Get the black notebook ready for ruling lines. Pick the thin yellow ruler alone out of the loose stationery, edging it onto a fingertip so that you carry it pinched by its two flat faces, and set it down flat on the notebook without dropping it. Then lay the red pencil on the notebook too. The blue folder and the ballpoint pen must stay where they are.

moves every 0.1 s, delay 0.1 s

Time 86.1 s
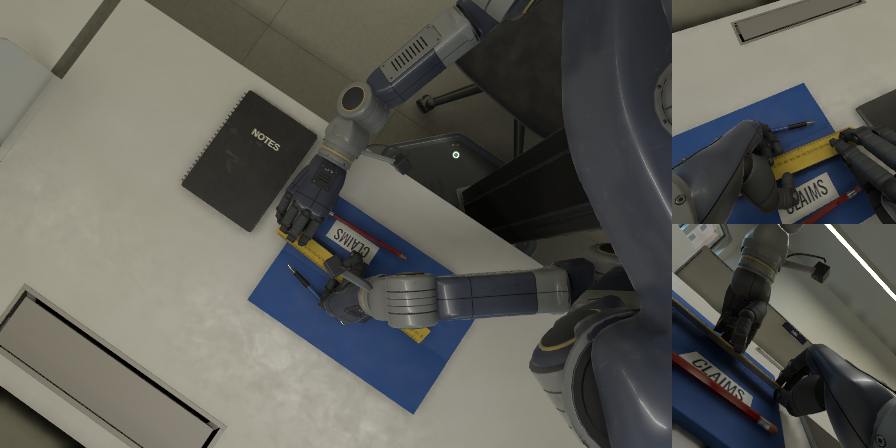C585 R486728265459568439471428437000t516539624i521554625m503552625r487549622l473550609e569690359 L502731250492583555556458571017t517477607i517432608m506456568r490459560l478460554e600688246

Rt501515494m501495497r501497499 Lt500501500i500499500
Lt500503500i500497500
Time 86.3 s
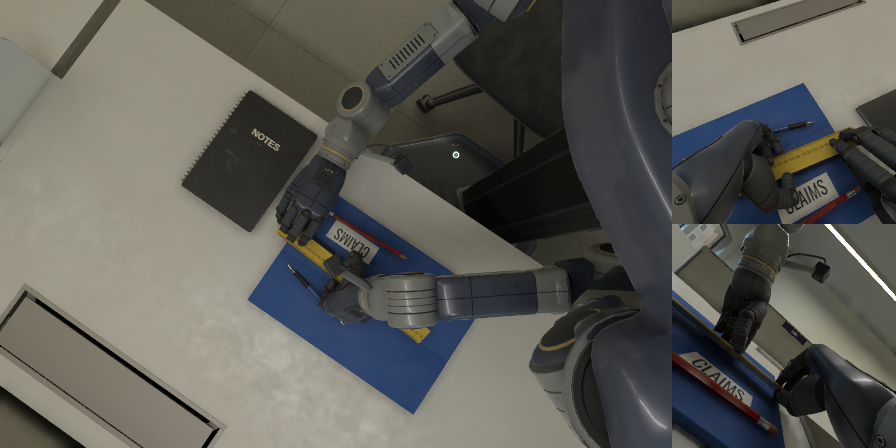C585 R486728265459568439471428437000t516539624i521554625m503552625r487549622l473550609e568690360 L502731250492583555556458571017t517476606i517432608m506456568r490459560l478460554e600688246

Lt499506501i499491500m500500502r500500502l500500501
Lt499505500m500501504r500501503l500500502
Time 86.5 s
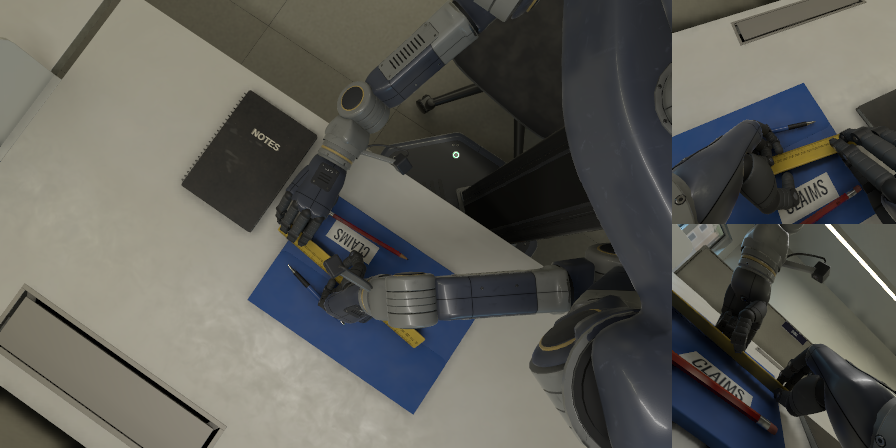C585 R486728265459568439471428437000t516540624i521554625m504551625r488549622l473550609e568690360 L502731250492583555556458571018t517477606i517432608m506456568r490459560l478460554e600688246

Lm500501505r500502503
Rt500514495i500491496 Lm500500504r500501503l500500502
